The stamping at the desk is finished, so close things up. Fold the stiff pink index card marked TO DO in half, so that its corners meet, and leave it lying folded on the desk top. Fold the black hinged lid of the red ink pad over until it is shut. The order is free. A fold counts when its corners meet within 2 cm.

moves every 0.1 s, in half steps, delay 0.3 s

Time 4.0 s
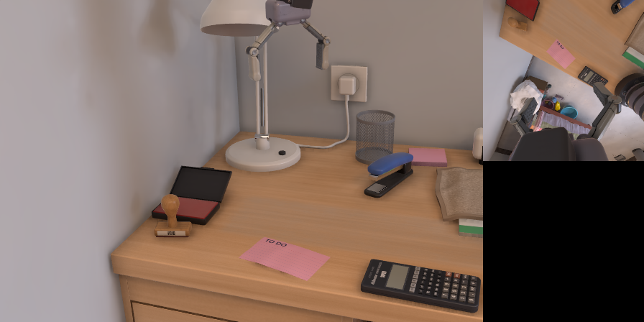C523 R513553454500600501591500542092

hold
R496518503500496500500
R494544508500490500500
R493570510500482500500
R490592511500478500496
R490602513500476500500
R490602511500474500497
R494602508500474500500
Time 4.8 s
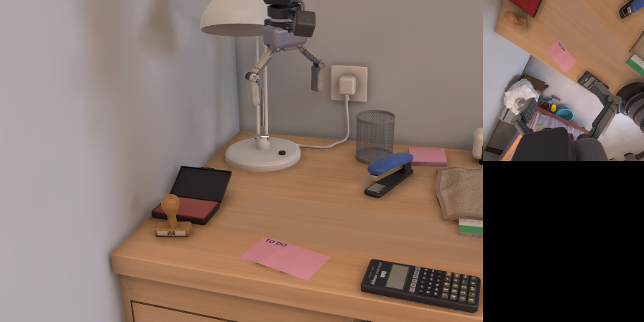C523 R511564456500600500586500551091

R495602506500476500500
R495600506499476502500
R496602505499474502497
R496602503500474500500
R497602501500476500500
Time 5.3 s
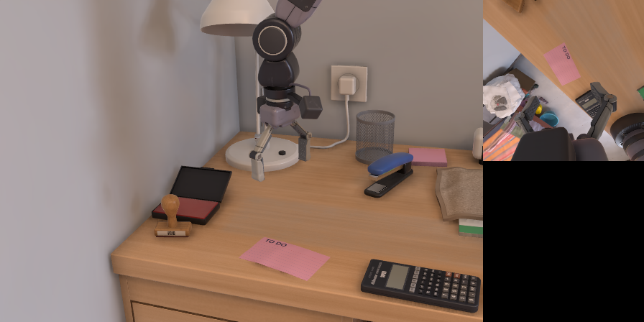C523 R509593458500600500572500569086

R497590501500482500500
R499572502
R499542502
R502516501
R500502500
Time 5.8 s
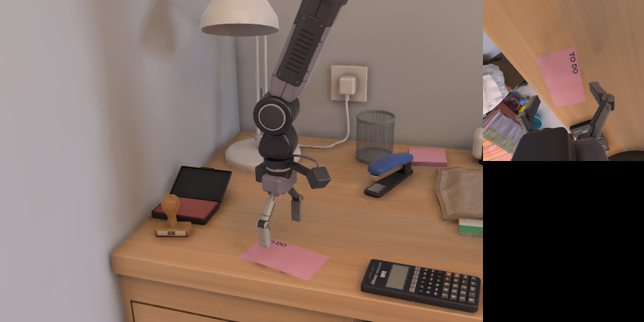C523 R509619459501600500556500583083

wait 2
R502512496
R504526495
R504528497
R503520499
R500510500
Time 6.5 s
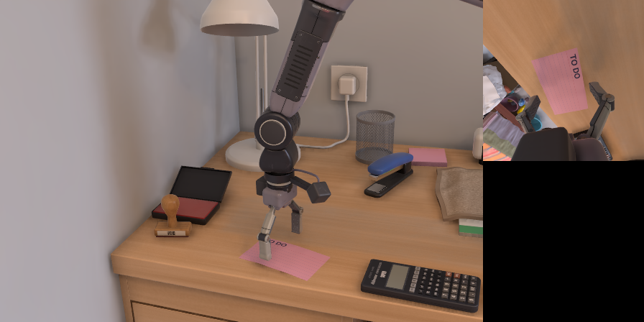C523 R509624458500600500556500583083

hold
R500500500
R500500500500500500492
hold
hold
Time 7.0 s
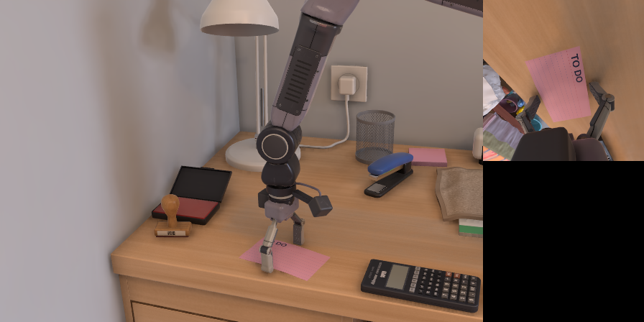C523 R509629458500600500556500583083

hold
R501502498500500500490
R501500498500500500490
R502498501500500500490
R502498501500500500490
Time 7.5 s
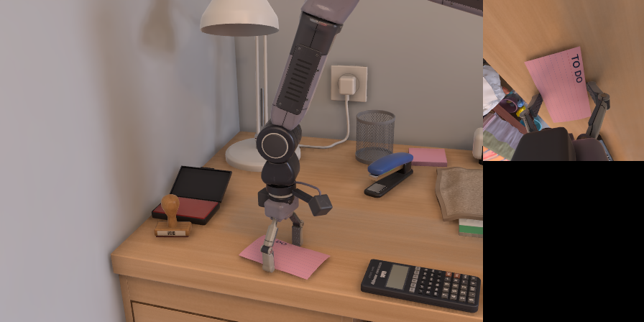C523 R509628458500600500556500583076

R502498501500500500490
R501496498500500500490
R501494498500500500490
R500494500500500500490
R500494500500500500490
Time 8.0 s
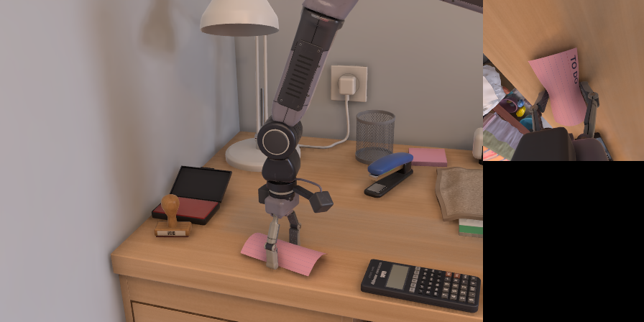C523 R509627458500600500556500583055

R500496500500500500490
R500498500500500500490
R500500500500500500490
R500500500500500500490
R500500500500500500490
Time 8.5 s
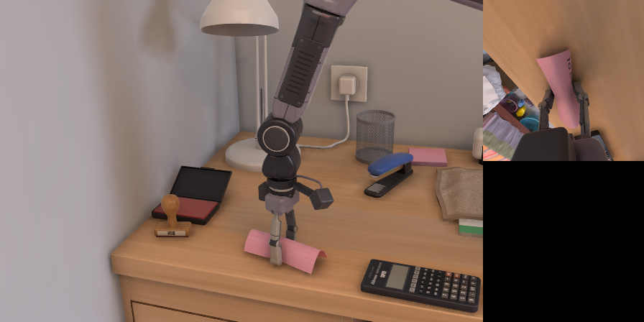C523 R509625458500600500556500583033

R500500500500500500490
R500500500500500500491
R500500500500502500494
R500500500500500500495
hold
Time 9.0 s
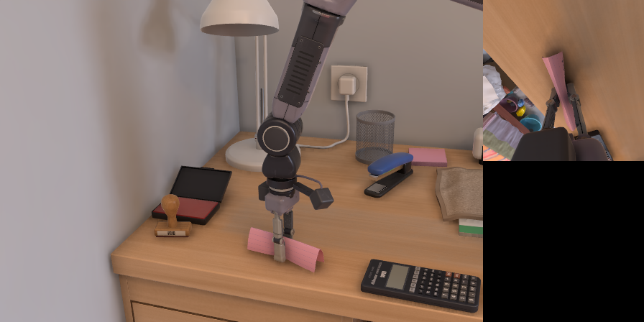C523 R509625458500600500556500583010

hold
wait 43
R500500500500502500540
R500500500500502500540
R500500500500500500540
R500500500500500500540
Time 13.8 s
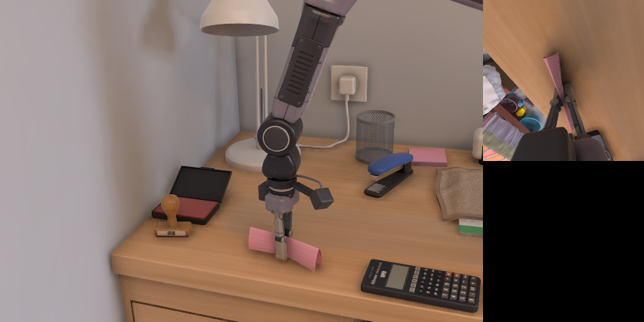C523 R509625458500600500556500583002

hold
hold
hold
hold
hold
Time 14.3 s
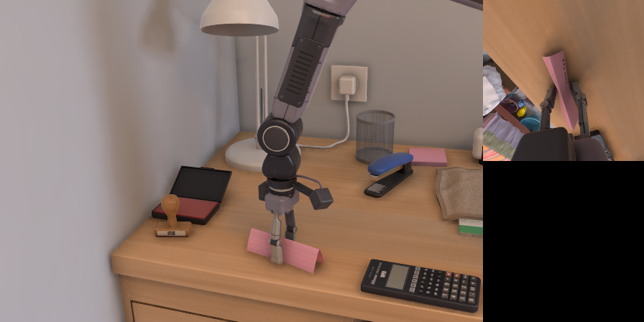C523 R509625458500600500557500582034

hold
R490498507
R471496520
R459498527500500500494
R458502529
R470504521
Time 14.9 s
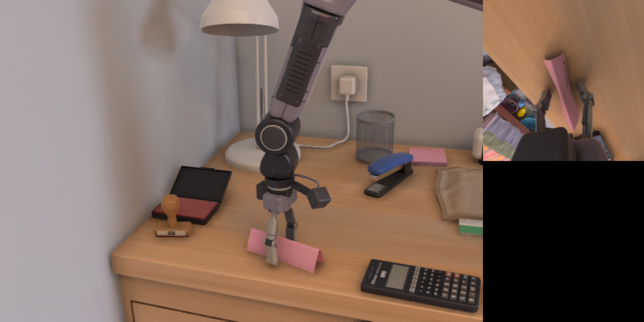C523 R508625459500600500557500582046

hold
R497500501
hold
R500500500500500500460
hold
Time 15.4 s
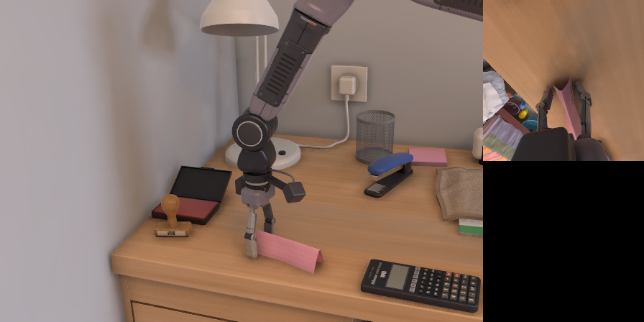C523 R500625464500600500557500582040

hold
hold
hold
hold
hold
hold
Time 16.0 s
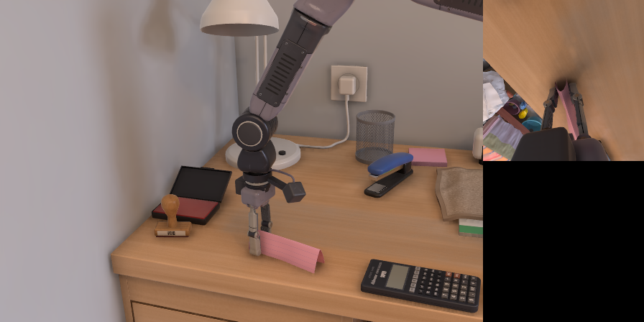C523 R500625464500600500557500582016

hold
hold
R500500500500500500528
hold
hold
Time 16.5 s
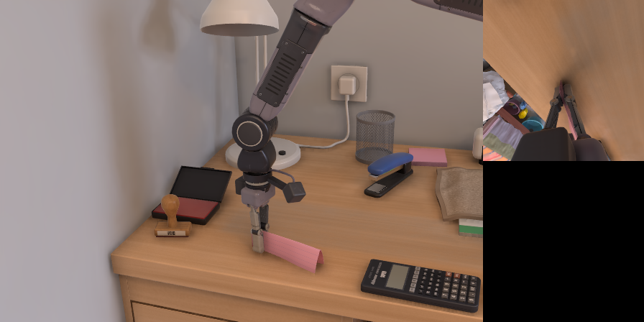C523 R500625464500600500557500582001

hold
hold
hold
hold
hold
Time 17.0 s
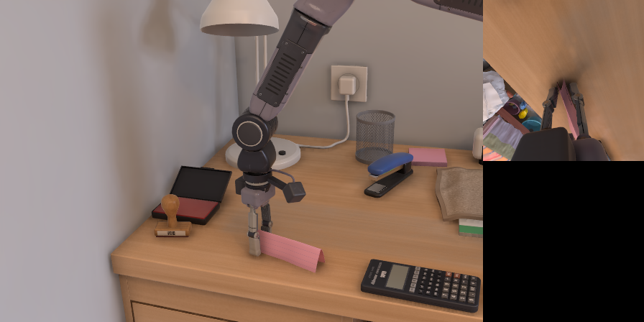C523 R500625464500600500557500582029

R511498492500500500512
R532494480
R549494466497500496516
R562496458494498493500
R562500458493498490497
R555504464493500488500
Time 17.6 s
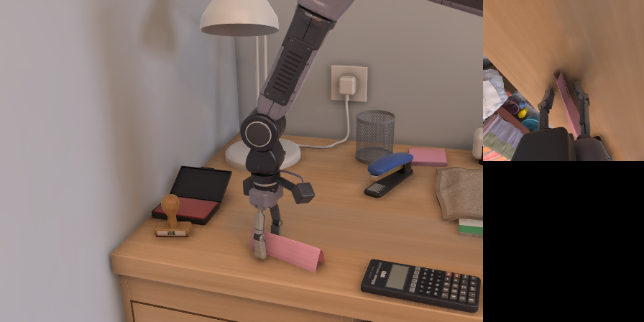C523 R506624460501600499557500582043

R536504475492500489500
R516502490
hold
R500500500
R500500500500500500460
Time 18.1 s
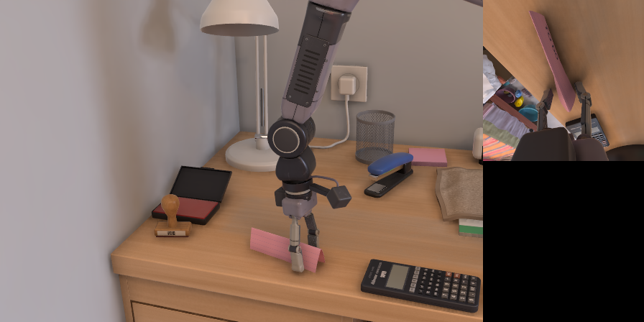C523 R518625452509599494556500583040

hold
hold
hold
hold
hold
hold
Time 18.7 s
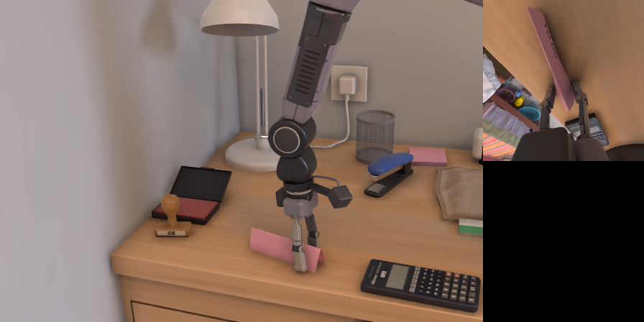C523 R518625452509599493556500583027

hold
hold
hold
R502500501506500496500
R503500504514500489500
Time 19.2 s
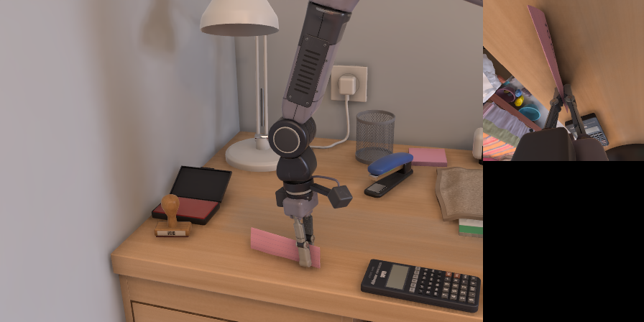C523 R518625452509599494556500583001

R504498506523500484500
R507498510526500481500
R507498510527500480500
R507498508529500480500
R505498509528500482500
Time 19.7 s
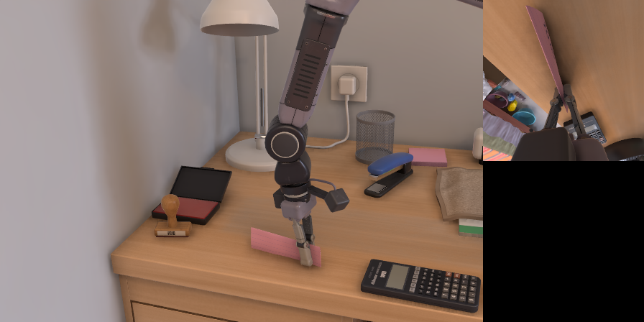C523 R519625453516599503556488582001

R505498509526500483500
R504498506519500487514
R500494500
R498492495503500499528
R496492494500500500500
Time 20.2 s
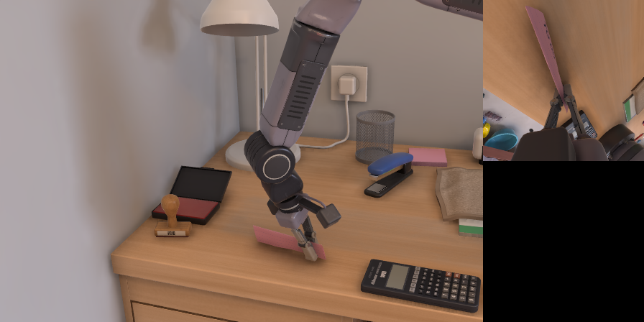C523 R520624455532591527551459575001

R495494491500500500530
R493494490
R491496487500500500518
R490498484
R493500488
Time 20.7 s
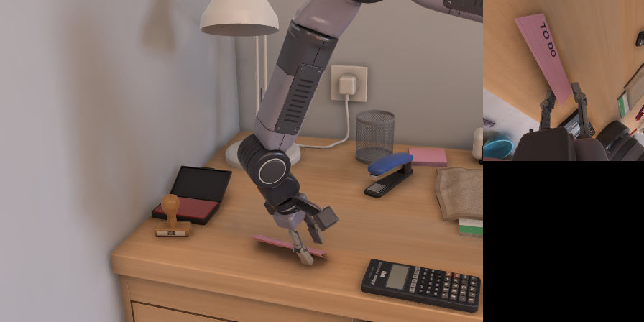C523 R520623454535588531550454574034

R496500494
hold
hold
hold
R500480500490494502500
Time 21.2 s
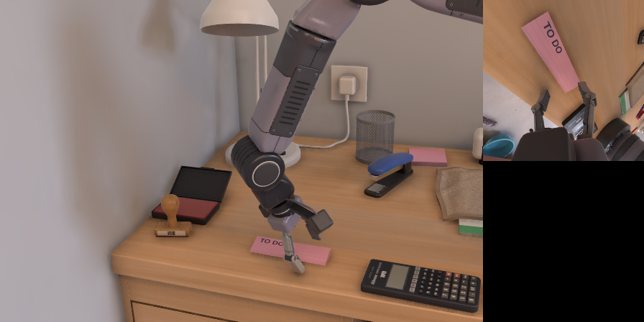C523 R518622451535588531550454574052

R500462500479484503500
R498456504468462503500
R497462505459442503497
R493468510458430509500
R490472517460422514496
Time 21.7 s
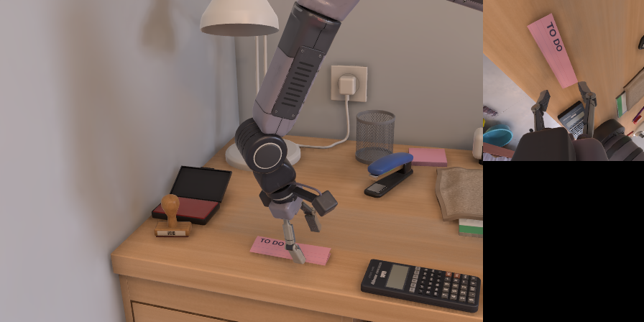C523 R518616452529593523539467586052

R485476526468418520500
R479480535479416526500
R476484542492412527500
R473486547501414527495
R474490552511420527500
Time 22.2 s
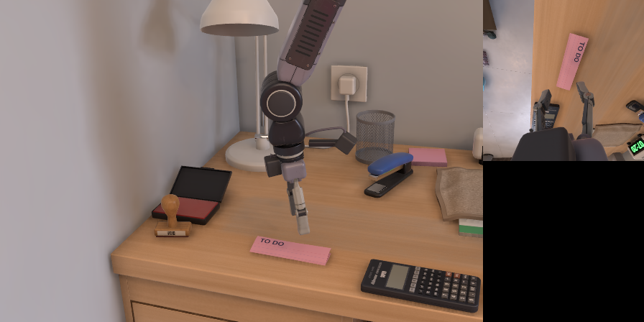C523 R515609456508600506479496598047

R471492557520430527496
R466494563522460533500
R462496573522490539500
R457496582525492536500
R454498589535478530500
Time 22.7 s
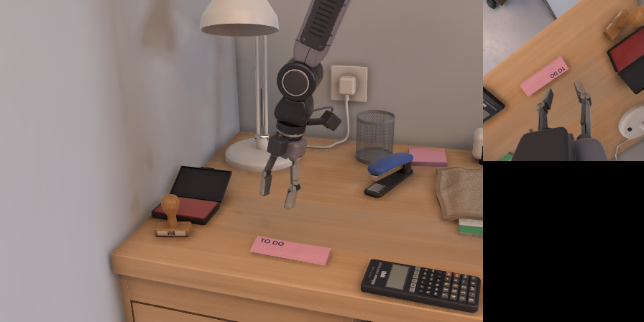C523 R507606470477597509423476559039

R453500591549458523500
R453500591561440515500
R455500587569432508500
R454502584573428504500
R456506579572432501500
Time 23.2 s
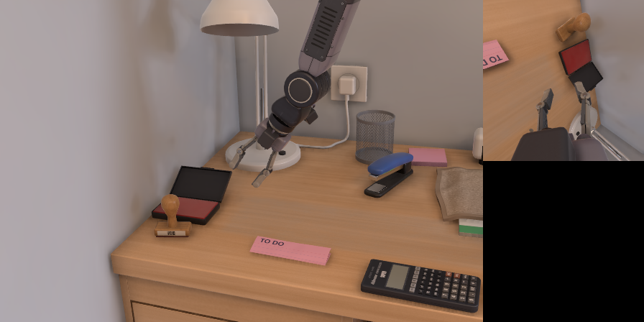C523 R494605496444577529423438517039

R460508576570436497500
R465510565561444498500
R471512553550452497500
R483508532529472498500
R495504511
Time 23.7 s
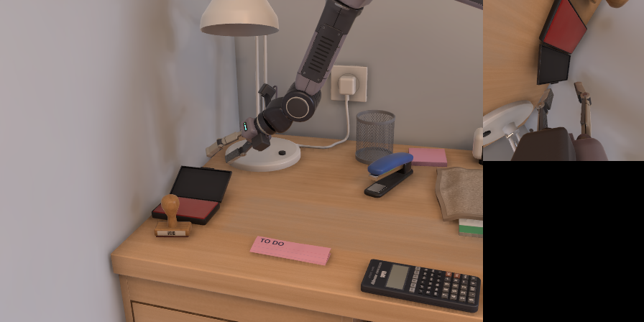C523 R483606515425558533436451440039

hold
R500500500500500500500
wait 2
R486526502
R470550503
R470554503
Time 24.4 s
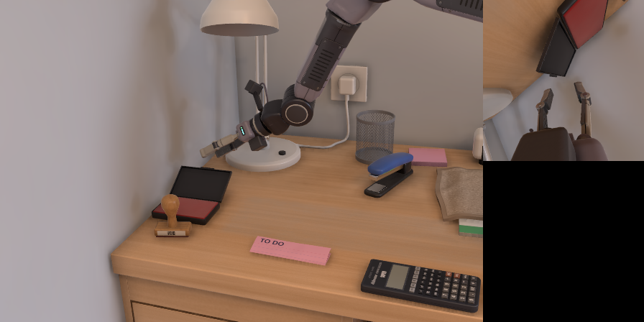C523 R480608521420553529448464422039

R476540504
R484524497
R491506487
R496490485
R497478488
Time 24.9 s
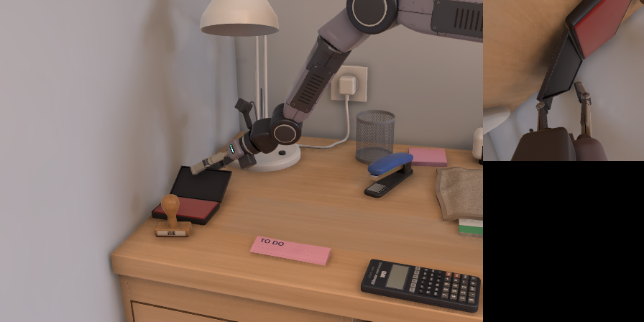C523 R474618522420553529448464422039

R496472489500498500500
R495472487
R494474484
R494474484
R492476483
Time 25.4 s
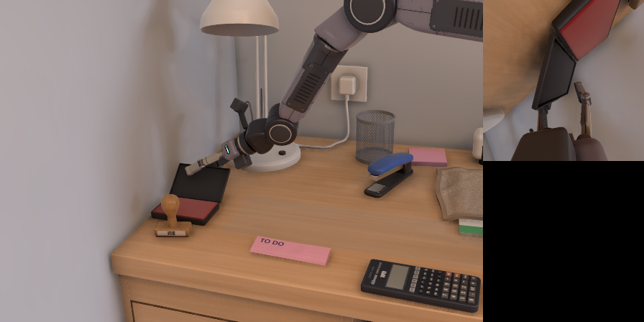C523 R473615518420553529449464422039

R493478481
R492482479
R491486476
R491490476
R493494477
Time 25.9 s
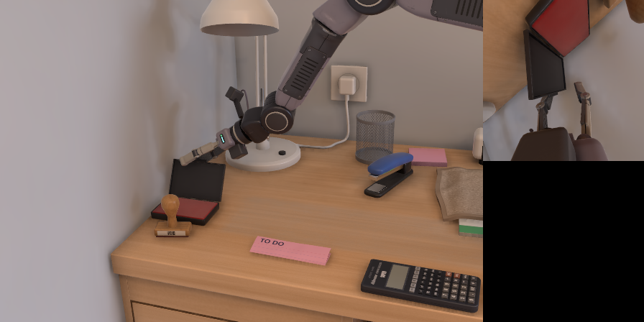C523 R471608514420553528449464422039

R492496474
R490496473
R491498476
R490500473
R490502473497502501500
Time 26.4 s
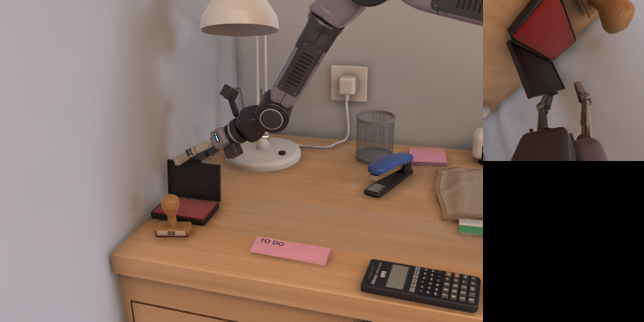C523 R469606507420553528449464422039

R490504473495504502500
R490508475489506504500
R489512477484510506500
R490518480480514506500
R491522481479514508500
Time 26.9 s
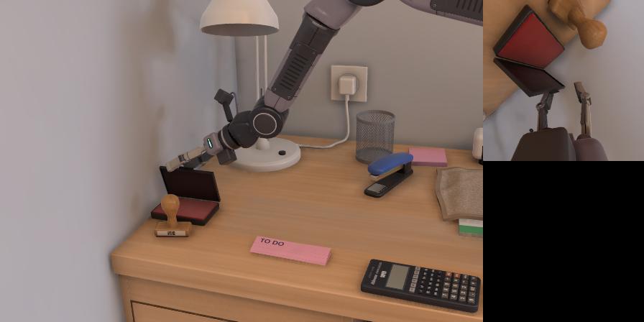C523 R466606499420553528448462424039

R493524486478516510500
R494526489476516509500
R494526493477514507500
R497524496479514508500
R498520499481512507500
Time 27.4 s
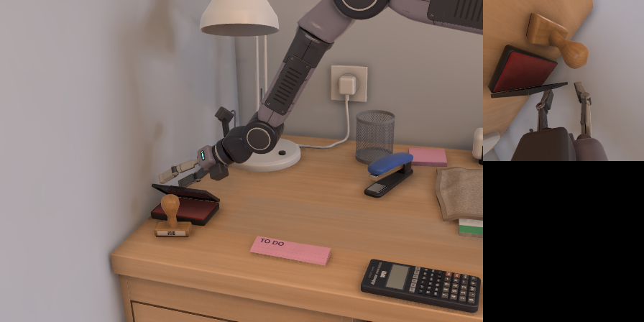C523 R464612495420553529442444441039

R499516502487510505500
R501514503489506504500
R499512502492504503500
R500510500
hold
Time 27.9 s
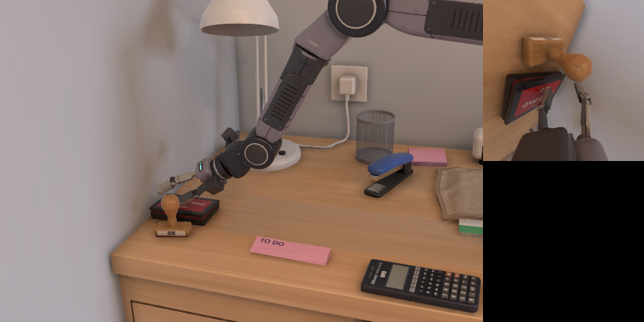C523 R463617494420553529440433457039

hold
hold
hold
R501484498
R504464497500500500508
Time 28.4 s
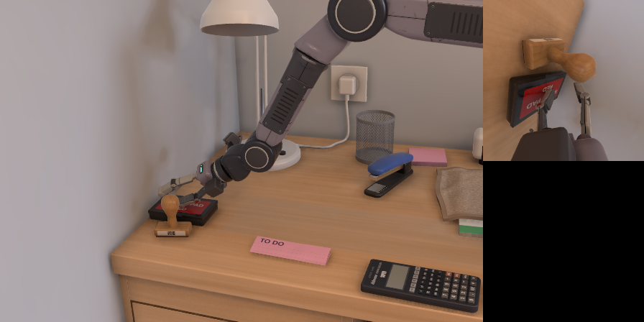C523 R463618494420553528440430461038

R519446493
R537440487500500500522
R555440482
R568450477500500500528
R571462476
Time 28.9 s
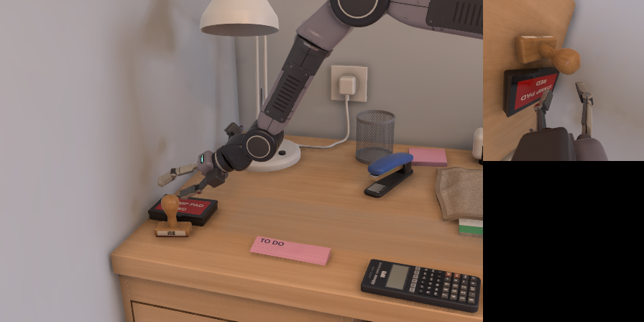C523 R466609493420553528440430461049

R563474479
R537486487
R512496497
hold
hold
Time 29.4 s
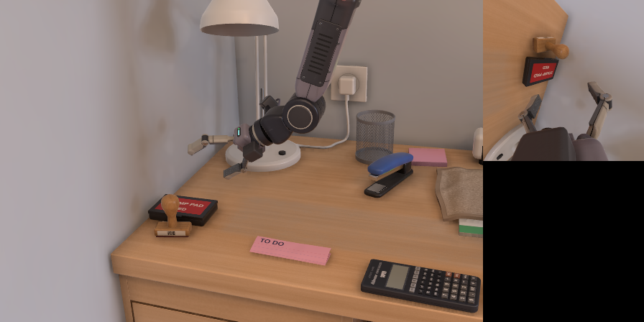C523 R481599488420553528440430461080

hold
hold
hold
hold
hold
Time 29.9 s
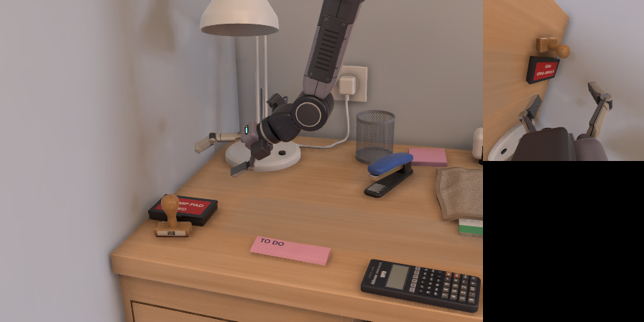C523 R483598487420553528440430461080

hold
hold
hold
hold
hold
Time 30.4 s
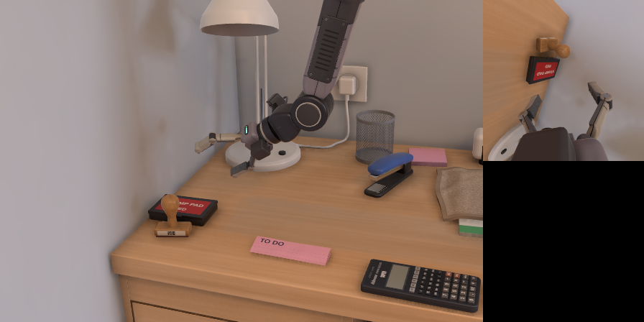C523 R483598487420553528440430461080

done
